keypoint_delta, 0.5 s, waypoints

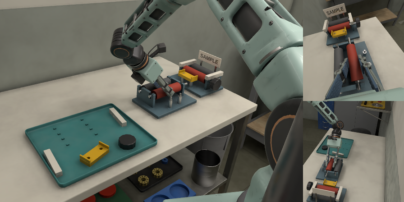R 83 457 890, 52 73 46, 66 0 -75, 35. Camera 517, 4 50 87, 100 -7 0

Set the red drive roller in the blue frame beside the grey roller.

R500502501507502490492501506
